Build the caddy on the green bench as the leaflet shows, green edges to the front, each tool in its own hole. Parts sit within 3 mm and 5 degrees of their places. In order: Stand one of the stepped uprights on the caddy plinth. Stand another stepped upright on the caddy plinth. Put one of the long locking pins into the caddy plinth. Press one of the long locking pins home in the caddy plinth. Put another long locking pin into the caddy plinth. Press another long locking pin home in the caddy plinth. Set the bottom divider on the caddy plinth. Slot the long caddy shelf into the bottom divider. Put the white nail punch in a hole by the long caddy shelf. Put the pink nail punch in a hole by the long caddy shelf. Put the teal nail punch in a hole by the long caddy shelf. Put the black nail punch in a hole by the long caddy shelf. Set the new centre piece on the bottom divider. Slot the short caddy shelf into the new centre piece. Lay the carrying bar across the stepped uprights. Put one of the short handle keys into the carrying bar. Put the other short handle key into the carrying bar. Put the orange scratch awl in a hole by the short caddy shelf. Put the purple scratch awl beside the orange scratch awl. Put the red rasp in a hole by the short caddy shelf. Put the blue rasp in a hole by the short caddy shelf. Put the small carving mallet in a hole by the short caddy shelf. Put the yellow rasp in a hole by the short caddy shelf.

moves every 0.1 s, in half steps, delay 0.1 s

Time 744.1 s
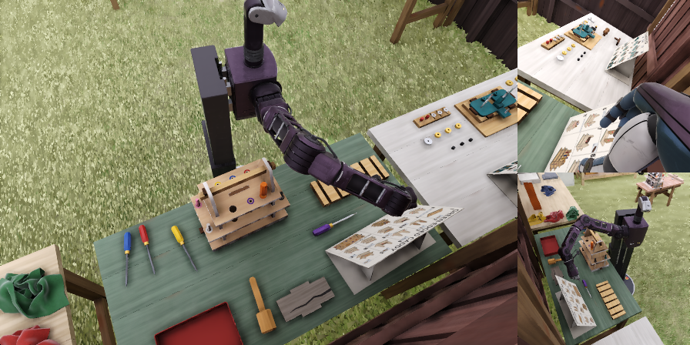C561 R605737357494597522593497536025t513513605i512565606m505537562r491534556l482533550e526679363

hold
hold
hold
hold
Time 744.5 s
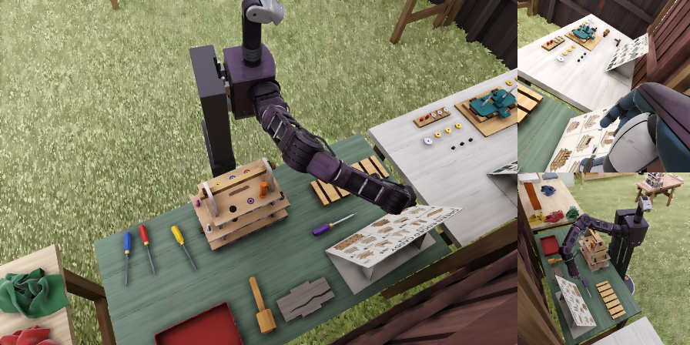C561 R603736357495597522593497536025t513513605i512565606m505537562r491534556l482533550e526680363

hold
R497498505
hold
hold
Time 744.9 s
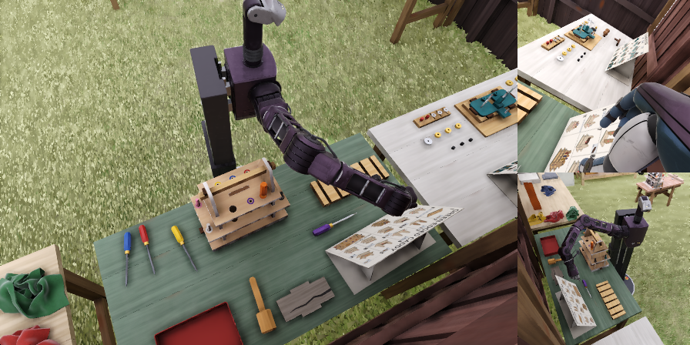C561 R603736357495597522593497536025t513513605i512565606m505537562r491534556l482533550e526680363

hold
R492512503496490498500
R485524504495480497500
R479536503492470494500
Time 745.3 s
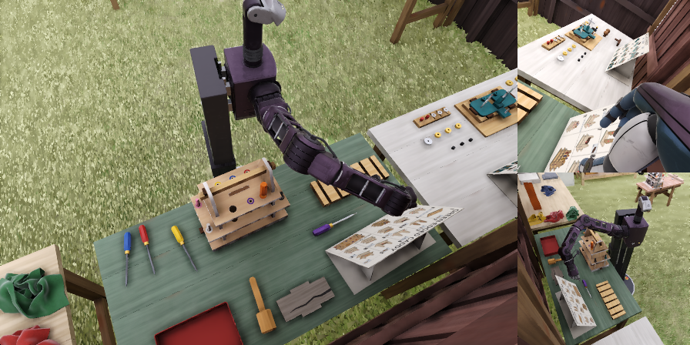C561 R602738357495598520592497540025t513513605i512565606m505537562r491534556l482533550e525681363

R475542501490464493500
R472546502490460493500
R470548501490460493500
R470548501490462493500
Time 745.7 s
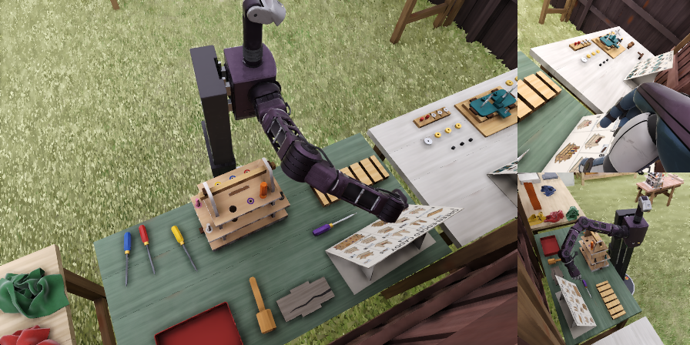C561 R597748356496599512577496564025t513513605i512565606m505537562r491534556l482533550e524687359

R470550501490462493500
R470552501491462491500
R471552499492462489500i500501500
R470552501492462489500
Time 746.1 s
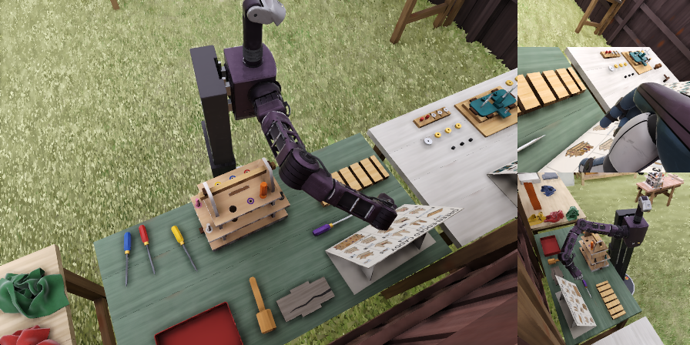C561 R591758356500600505557496582025t513513605i512565606m505537562r491534556l482533550e523693357

R470554501492462489500t500499500
R470556501492462489500
R471556499493462487500
R472556502496462487500
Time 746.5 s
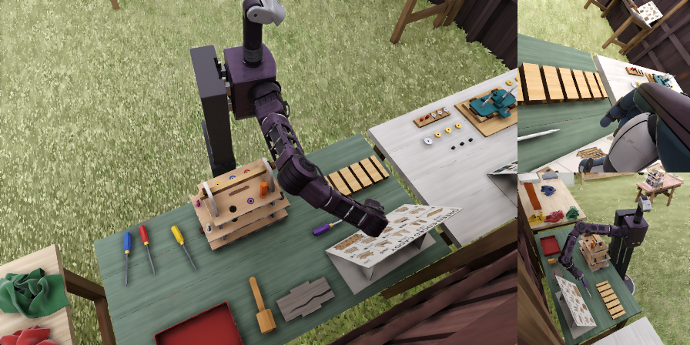C561 R586768355506600501536496593026t513512605i512566606m505537562r491534556l482533550e523698356

R472558502496462487500
R470560501496462487500
R470560501496462487500i500501500
R470560503496462485500
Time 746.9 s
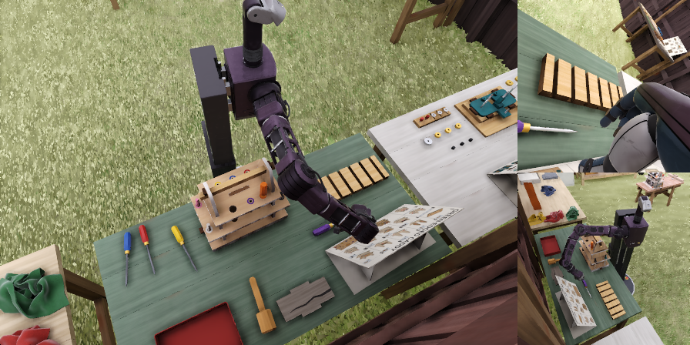C561 R581780355516599502510497599027t513512605i512566606m505537562r491534556l482533550e524704355

R469560504496462485500
R468562506498462486500
R468564506501464485500
R463566502501464485500
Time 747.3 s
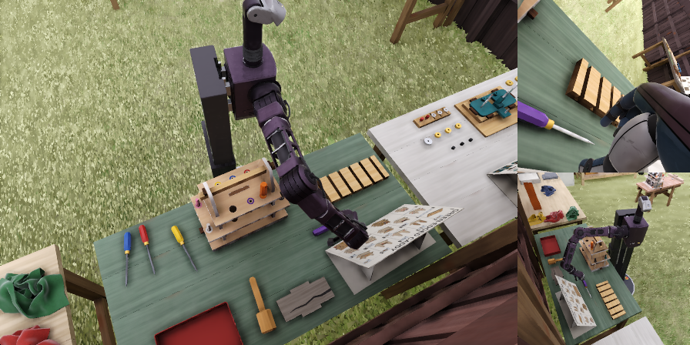C561 R575792356525597506484498599027t513512605i512567606m505537562r491534556l482533550e526709355

R457564496501464485500
R456556494503468486500
R462544495501476489500
R477524497501486494500
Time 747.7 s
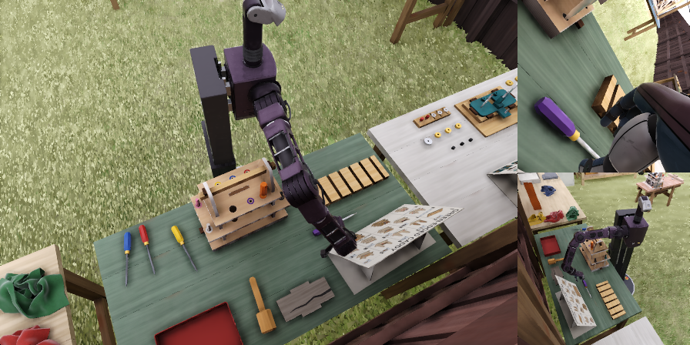C561 R566806355534593515460499592027t513512605i512567606m505537562r491534556l482533550e528716355

hold
hold
hold
R491516513
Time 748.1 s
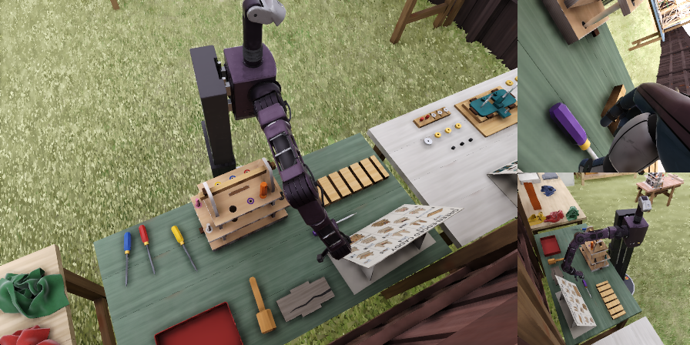C561 R565807354534593516458500591027t513512605i512567606m505537562r491534556l482533550e528717355

R480534526
R474546534
R472548533
R479544525
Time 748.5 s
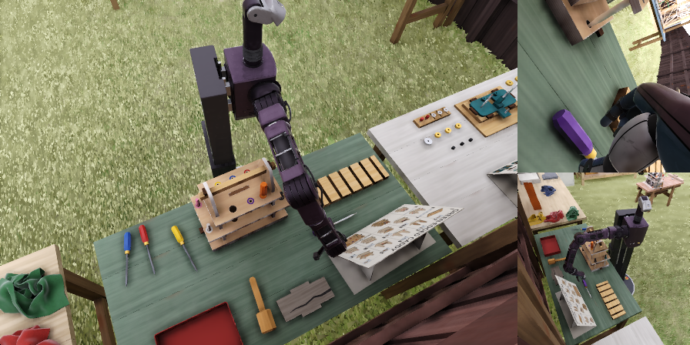C561 R561815360534593516458500591027t513512605i512567606m505537562r491534556l482533550e528719355

R487538516
R494532508497498501500
R497530505
R498526504
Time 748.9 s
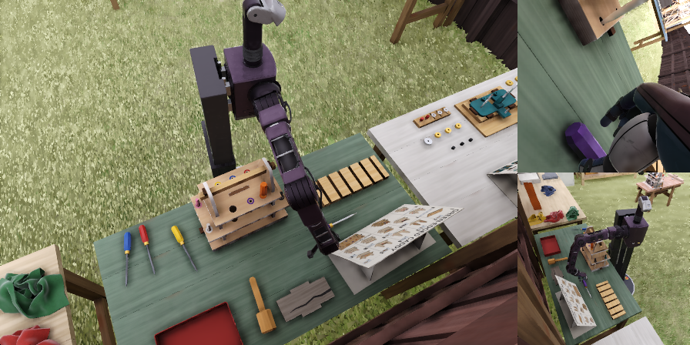C561 R559822362534593516457500590027t513512605i512567606m505537562r491534556l482533550e529724356

R499520502
R501510503
R501504503
hold
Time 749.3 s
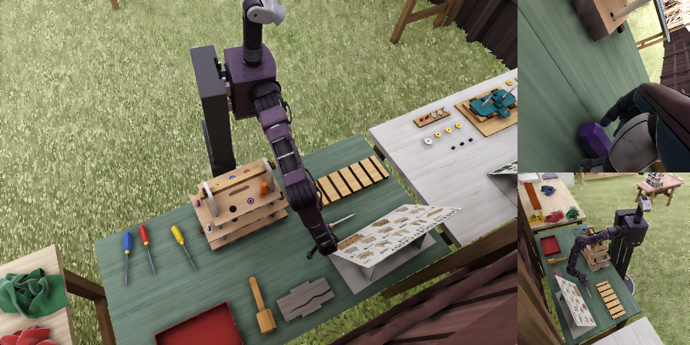C561 R559825362533593516457500590027t513512605i512567606m505537562r491534556l482533550e530727357

Rt500505500i500495500
hold
Rt500505500i500494500
Rt500505500i500494500
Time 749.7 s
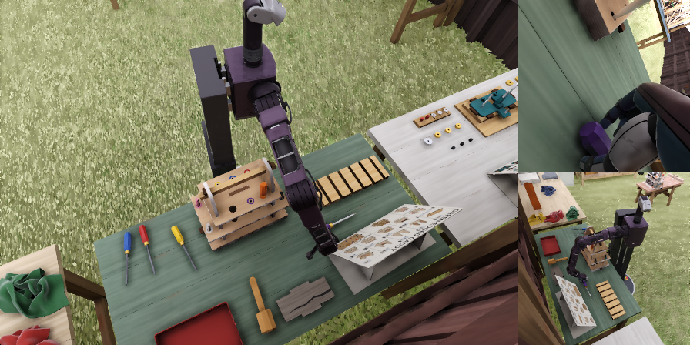C561 R559825362534593515457500590020t513516605i513562606m505537562r491534556l482533550e530727357

Rt500505500i500493500
Rt500505500i500493500
Rt500505500i501493500
Rt500501499i500497499
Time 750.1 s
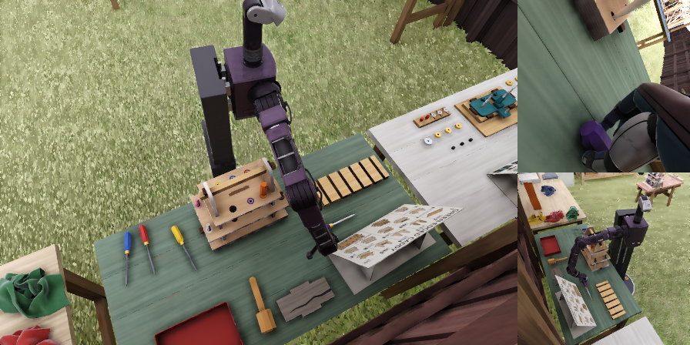C561 R559825362534593515457500590013t513521605i513556606m505537562r491534556l482533550e530727357

Rt500506499i501493498m500500499r500500499
Rt500508498i501492497m500500497r500500497l500500498
Rt501509498
Rm500500497l500500498
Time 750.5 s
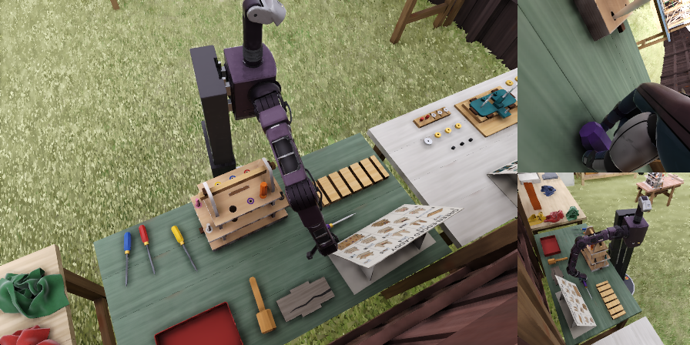C561 R559825362534593515457500590012t513521605i513555605m505537559r491534553l482533547e530727357

Rm500500497r500500498l500500498
Ri501492498r500500498
R499494502
R501478503m500500498r500500498l500501498
R504456504501500498500
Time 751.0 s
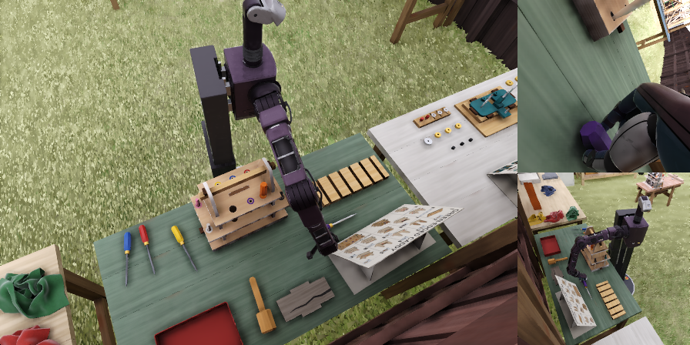C561 R559822362534593516457500590012t513521604i513555605m506537556r491534551l482534545e530726356

R510436507
R513426509501500498500m500500499r500501499
R515420510501500498500
R517420511502500496500
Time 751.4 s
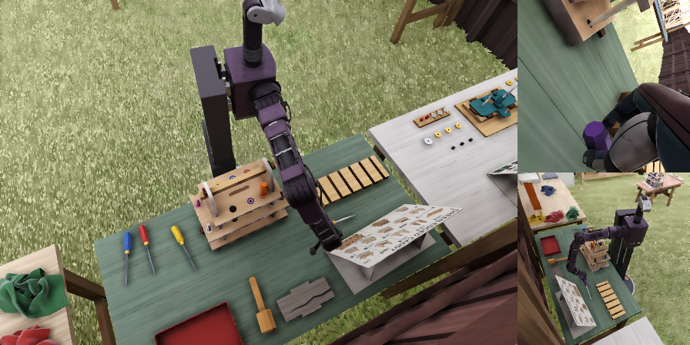C561 R561810363535592516457501590012t513521604i513555605m506537555r491534550l482534545e526714355

R517422511
R517422511504500497500
R519424512504500497500
R521426513e479466501
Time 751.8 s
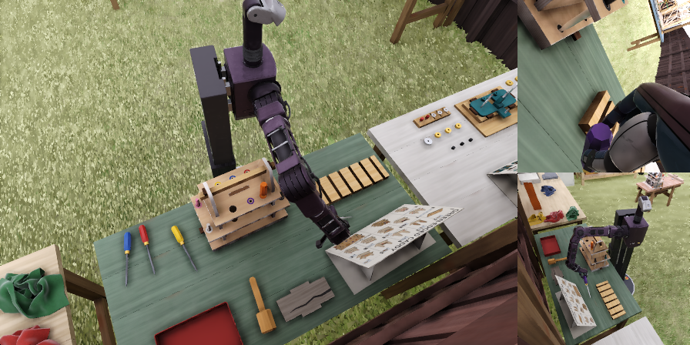C561 R565794365537591517457500590012t513521604i513555605m506537555r491534550l482534544e523702355

R522430513502500496500e481470502
R525432513503500495500
R526432515
R528434516502500496500
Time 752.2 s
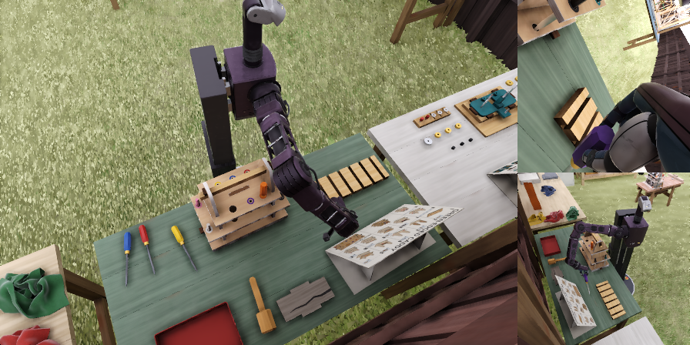C561 R571779367539590518457500590012t513521604i513555605m506537555r491534550l482534544e519696356

R524440514502500496500
R521448513502500496500
R513466509
hold
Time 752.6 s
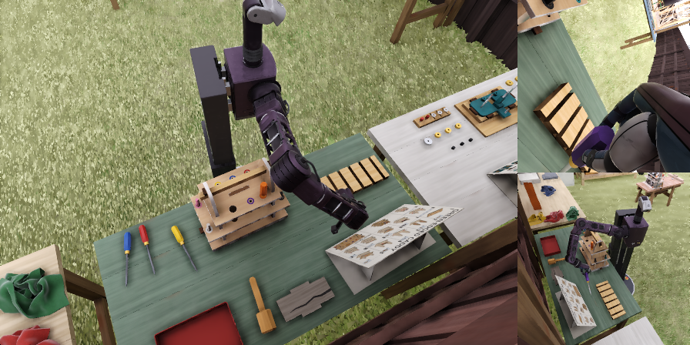C561 R574770369541589518457501590012t513521604i513555605m506537555r491534550l482534544e518691357

hold
hold
R507484513501510503500t500511497i502489497m500500499r500501499
R515466523499520506500t500512497i502488497r500501498l500500499
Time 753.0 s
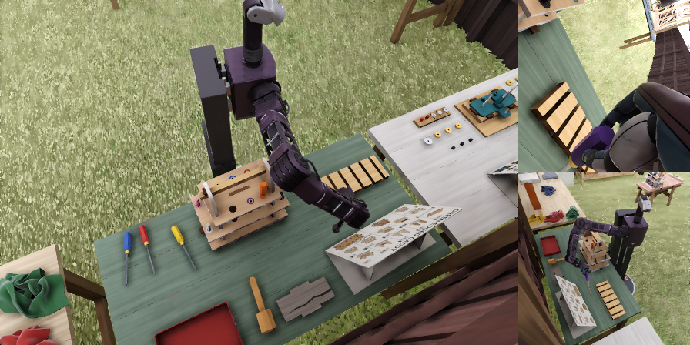C561 R575769370541590518459500591012t513522604i513555605m506537555r491535549l482534544e518691357

R520450532497530510500m500501498
R521444538496534513500r500501498l500501499
R523440538496536513500i501487496
R524442537498536513500
